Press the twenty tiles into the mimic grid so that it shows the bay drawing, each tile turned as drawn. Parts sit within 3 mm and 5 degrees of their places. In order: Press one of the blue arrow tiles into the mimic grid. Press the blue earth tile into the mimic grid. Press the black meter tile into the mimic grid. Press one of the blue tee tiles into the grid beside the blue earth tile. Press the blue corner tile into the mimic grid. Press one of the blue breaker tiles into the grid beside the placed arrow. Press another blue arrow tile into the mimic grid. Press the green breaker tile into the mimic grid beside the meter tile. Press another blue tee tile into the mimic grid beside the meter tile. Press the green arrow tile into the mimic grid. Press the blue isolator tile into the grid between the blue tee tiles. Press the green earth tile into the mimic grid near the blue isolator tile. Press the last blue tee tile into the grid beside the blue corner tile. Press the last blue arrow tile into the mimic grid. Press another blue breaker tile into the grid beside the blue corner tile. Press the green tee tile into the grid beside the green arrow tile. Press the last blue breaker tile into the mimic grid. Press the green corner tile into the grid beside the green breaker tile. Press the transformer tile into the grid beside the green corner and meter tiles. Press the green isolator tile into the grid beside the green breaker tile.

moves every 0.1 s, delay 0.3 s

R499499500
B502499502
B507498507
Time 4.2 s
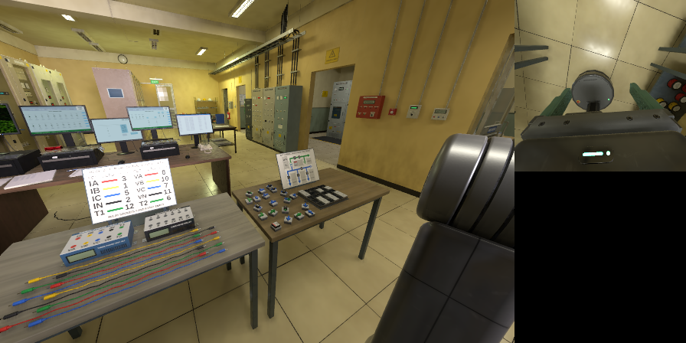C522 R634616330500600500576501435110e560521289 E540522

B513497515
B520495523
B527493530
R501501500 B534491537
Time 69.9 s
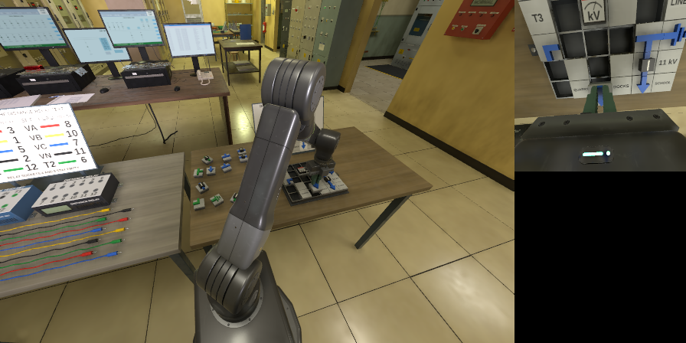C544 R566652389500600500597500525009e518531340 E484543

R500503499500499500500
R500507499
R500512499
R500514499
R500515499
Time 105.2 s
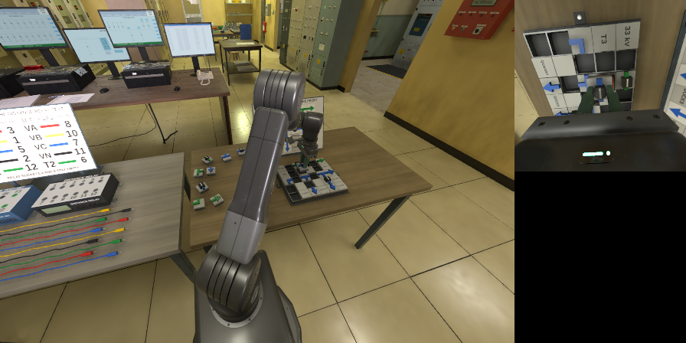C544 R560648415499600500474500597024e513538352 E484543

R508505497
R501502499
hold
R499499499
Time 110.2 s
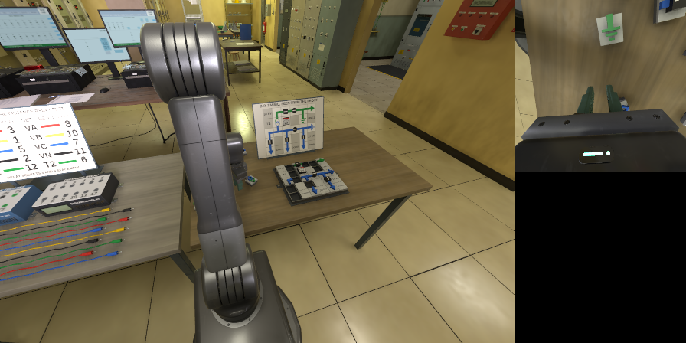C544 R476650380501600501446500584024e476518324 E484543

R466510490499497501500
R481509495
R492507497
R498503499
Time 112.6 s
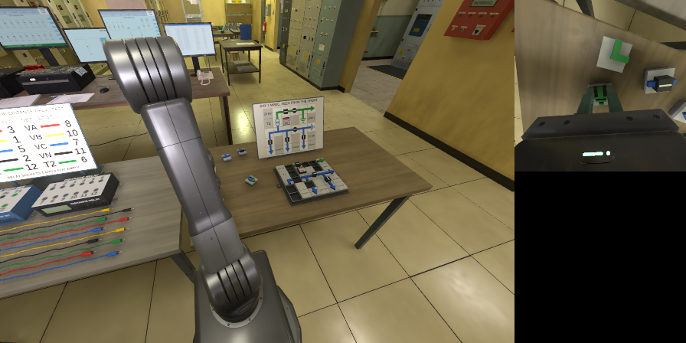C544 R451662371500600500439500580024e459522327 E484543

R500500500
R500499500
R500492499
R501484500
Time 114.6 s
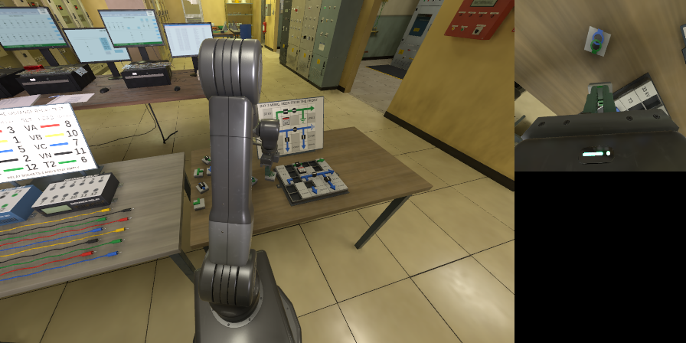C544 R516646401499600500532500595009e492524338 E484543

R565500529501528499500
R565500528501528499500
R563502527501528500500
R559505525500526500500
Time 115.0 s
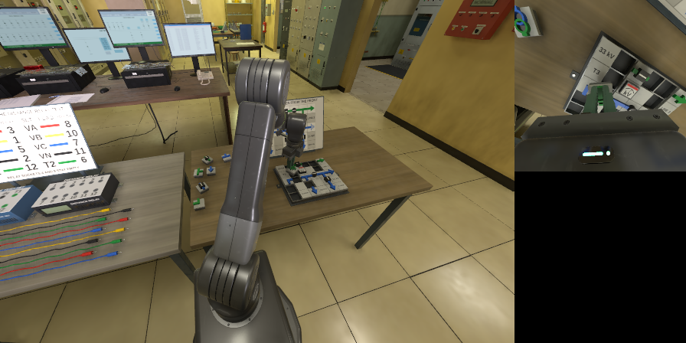C544 R544646414500600500568500573009e506534349 E484543

R547508520500521499500
R534509514501515499500
R519508508501509499500
R508506503
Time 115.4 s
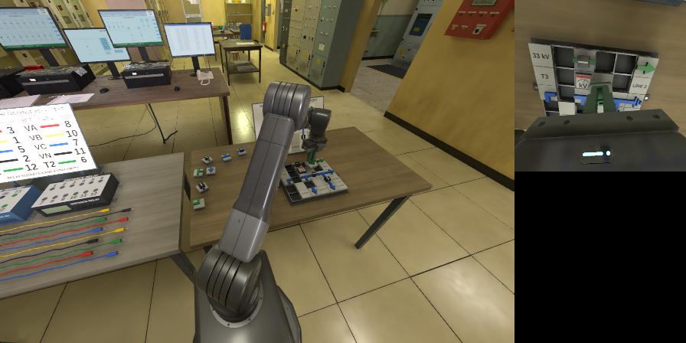C544 R567647424499600500590501544009e520549359 E484543

hold
hold
hold
hold
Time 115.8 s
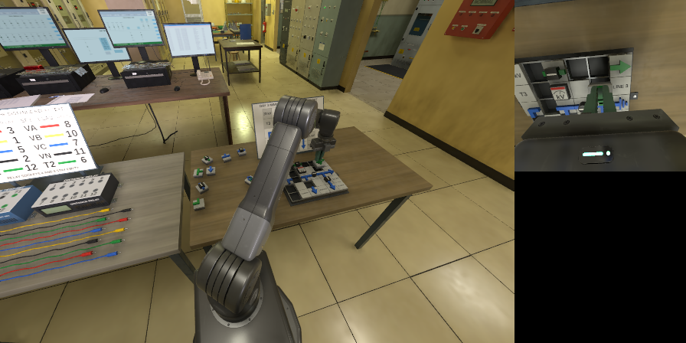C544 R580652430500600500597500526009e526557363 E484543

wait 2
R498499499
hold
R499498499
hold
R500499498
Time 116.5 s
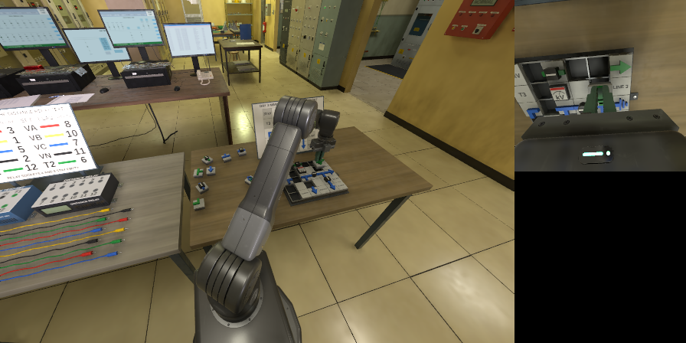C544 R580652430500600500596500526009e526557363 E484543

R500503498
R500507498500501501500
R499511498
R499513499
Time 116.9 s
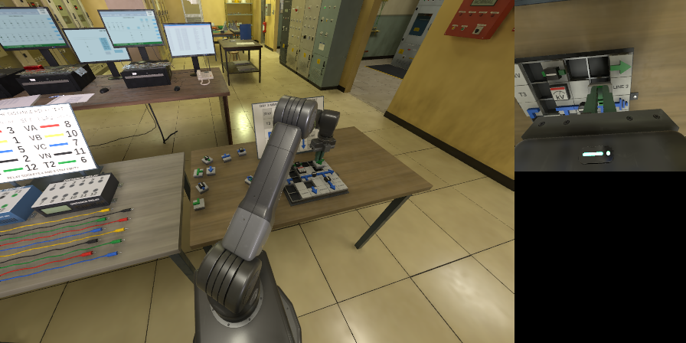C544 R580652430500600500596500526009e526557363 E484543

R499514499
R499513499
R499510499
R499506499500500500510
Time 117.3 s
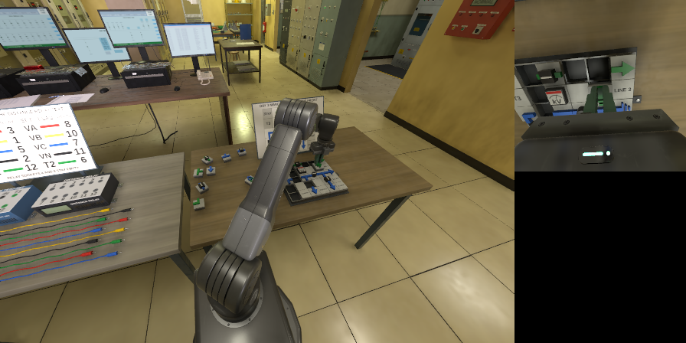C544 R580657430499600500597501525009e527559364 E484543

R500503499500500500508
hold
hold
hold
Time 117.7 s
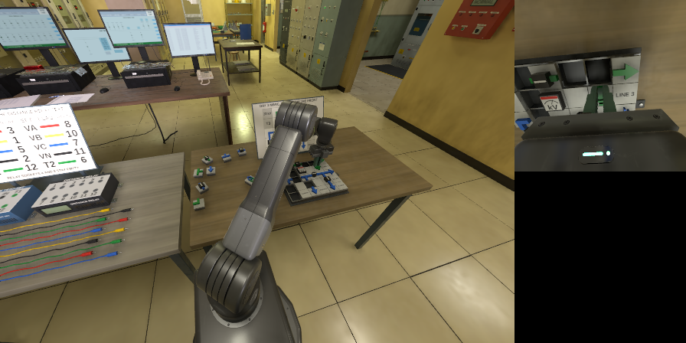C544 R580661430499600500597501525009e528561365 E484543

hold
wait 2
R499493498
R498485498
R495476499
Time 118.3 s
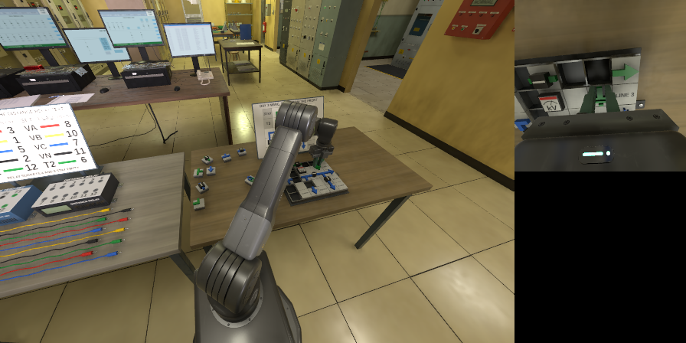C544 R580661430499600500597501525017e528561365 E484543

R489473500500499500506
R476478501500498500500
R461485503
R447492505500498500500
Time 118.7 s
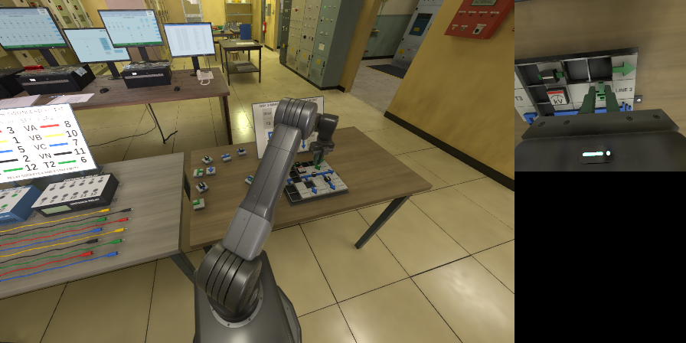C544 R579655430499600500597501526017e527559364 E484543

R439497505500497500500
R434499506500497500500
R433499507500497500500
R434499507500497500500
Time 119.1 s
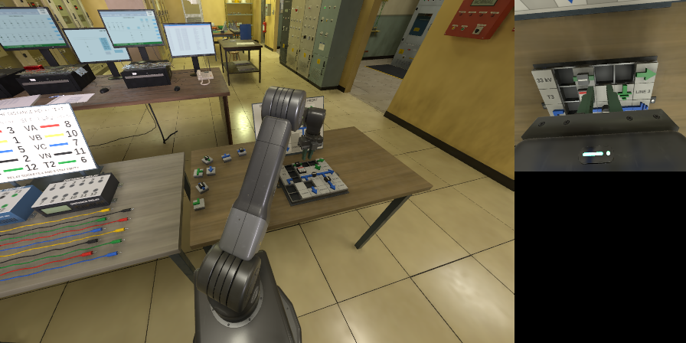C544 R564650431499600500596501528023e518551362 E484543

R434499508501497500500
R434498510501497500500
R434498511500497500500
R435499513500496501500
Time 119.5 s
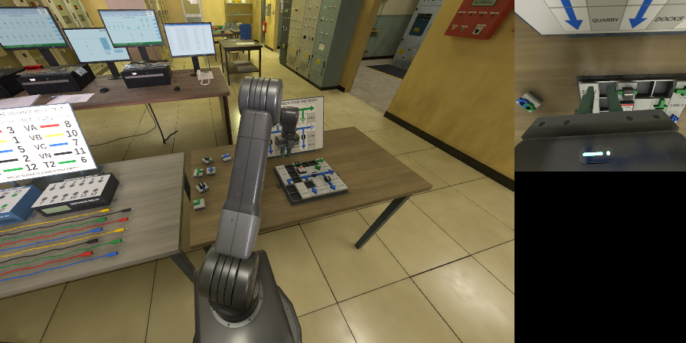C544 R533650434500600500594500533023e503545361 E484543

R435500514500496501500
R436499515500497500500
R436499516500497500500
R436499518501497500500
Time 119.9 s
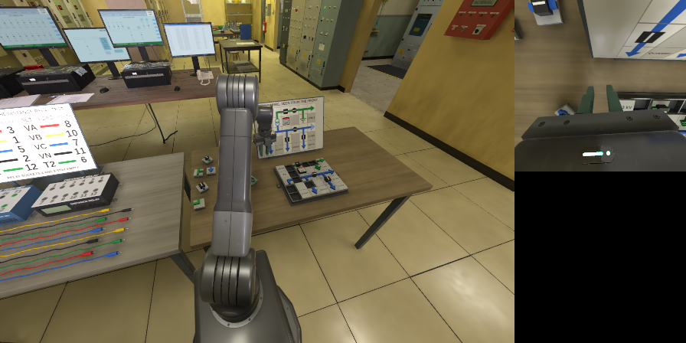C544 R506649440500600500593500538023e489543362 E484543

R436500518500497501500
R438502518500497501500
R443504518500497500500
R453507514501498500500
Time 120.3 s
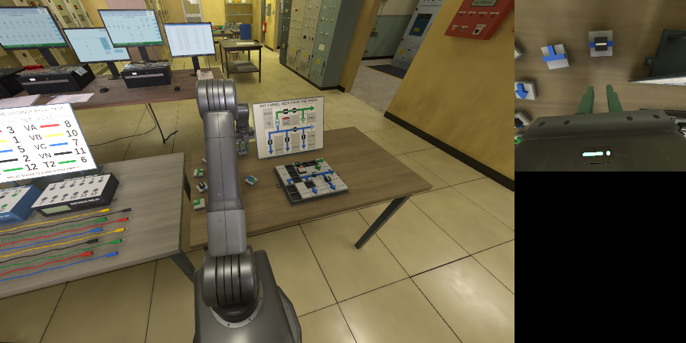C544 R478649447500600500591500541023e475547364 E484543

R466510510
R482509505500499501500
R493506502
R498503500
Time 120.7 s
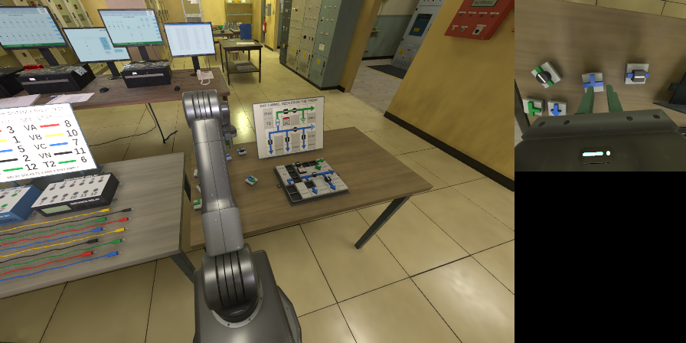C544 R456652454500600500590500545023e463555368 E484543

R499500500501500500500
R500499499
hold
hold
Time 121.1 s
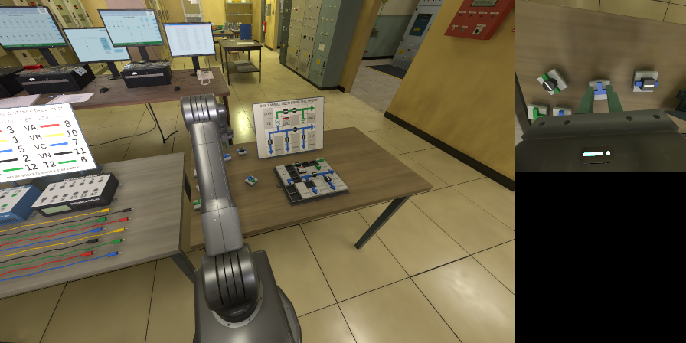C544 R453655455500600500589500545023e460558370 E484543

R501501498
R501503497
R500506497
R500509498
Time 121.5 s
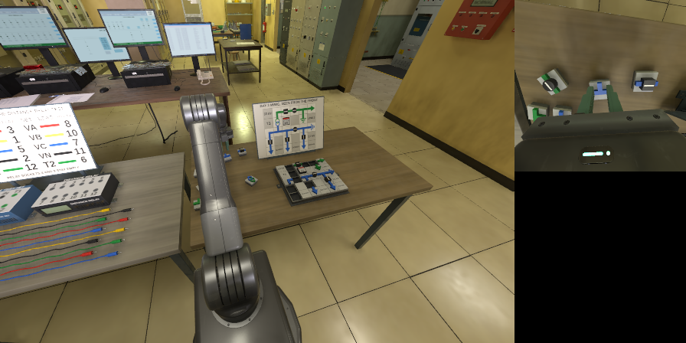C544 R453655455500600500589500545023e460558370 E484543

R500512498
R500513498
R500510499
R500506499500500500477
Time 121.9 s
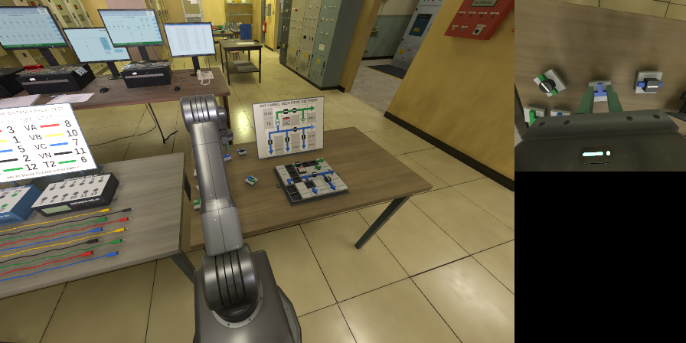C544 R453658454500600500589500545023e460559370 E484543

R500502499
hold
hold
hold
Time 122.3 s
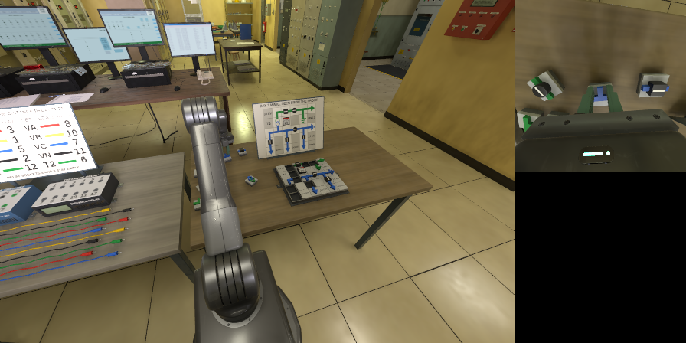C544 R453662454500600500589500545023e460560371 E484543

hold
R500498499
R500491499
R501483499
R505474497
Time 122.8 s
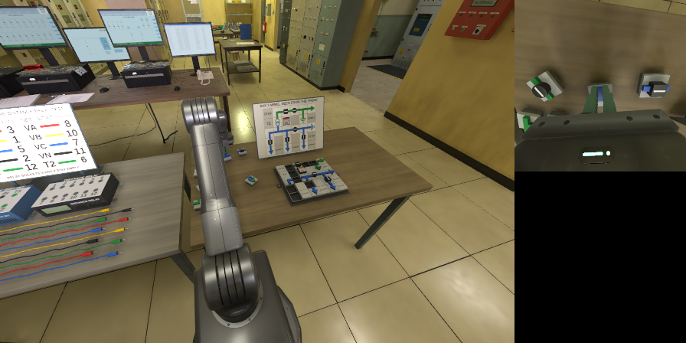C544 R453662454500600500589500545009e459560371 E484543

R512469494
R525471487500501500500
R539478481500503500500
R551488475500504500500
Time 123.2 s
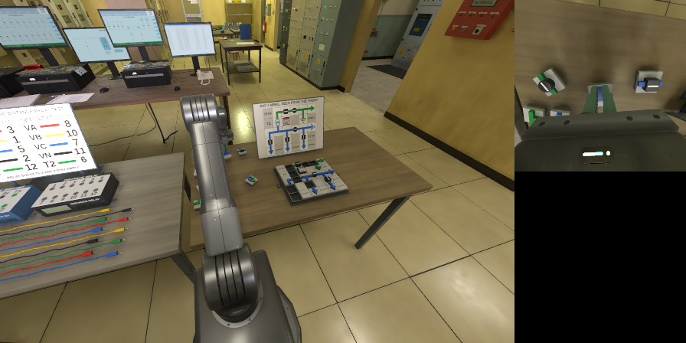C544 R453656453500600500589500545009e460557369 E484543

R558495472499504500500
R561499470499504500500
R561499470500504500500
R561499470500503500500
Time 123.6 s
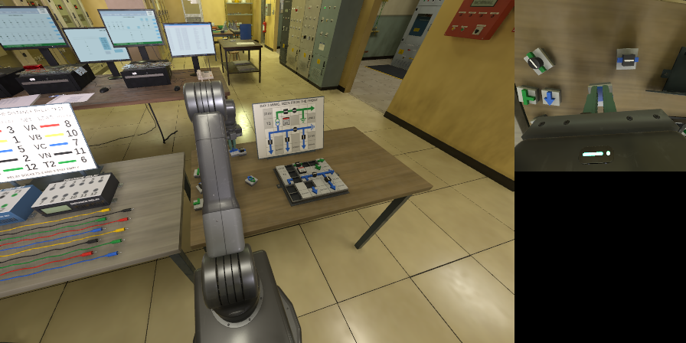C544 R468647447500600501591500542009e469546363 E484543

R561499470500503499500
R561500470499504499500
R560499470499504499500
R560499470500504500500
